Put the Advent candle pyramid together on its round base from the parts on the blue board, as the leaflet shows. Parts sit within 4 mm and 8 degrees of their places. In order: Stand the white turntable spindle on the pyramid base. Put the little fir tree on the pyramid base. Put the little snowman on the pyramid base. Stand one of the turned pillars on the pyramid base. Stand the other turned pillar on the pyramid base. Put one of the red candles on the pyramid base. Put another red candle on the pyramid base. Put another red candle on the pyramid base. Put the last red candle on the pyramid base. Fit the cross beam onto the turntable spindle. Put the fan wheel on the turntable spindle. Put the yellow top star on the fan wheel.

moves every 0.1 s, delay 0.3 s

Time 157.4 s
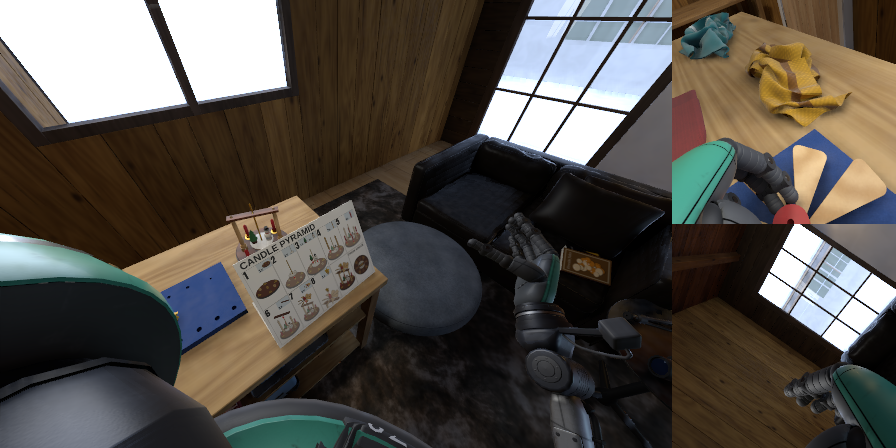C543 R575574324453484587588490546096t515488623i521606624m504606625r487607622l472604602e555607193 L338664311485593534591500541029t515476624i524431625m506432626r490460566l479461560e418601238 E522543

Lt500493498i499503499m500503498r500500499l500500499
L500500500t501486496i499505498m500506497r500500497l501500497
L500493500t502481495i499508498m500508497
L500483501i499508498r500500497l501499497
L503476504500502500500m500509497r500500497l501499497e496495490
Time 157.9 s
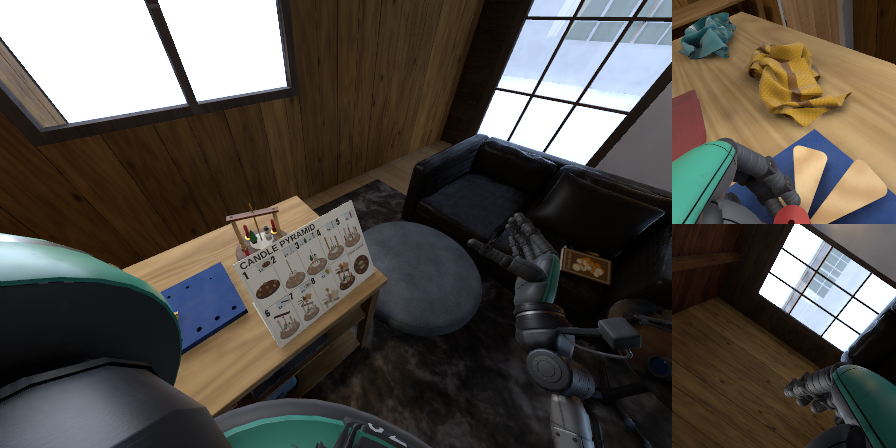C543 R575574324453484587588490546096t515488623i521606624m504606625r487607622l472604602e555607193 L338664311485593534591500541025t515475625i524435626m506435625r490460566l478461559e418600238 E522543

L507473508500506501500
L515472518499510501500r500500497l500500498
L523471528499512500500
L529471535499513500500i499509497r500499497l500500498e493497502
L531473536499513500500e492497505
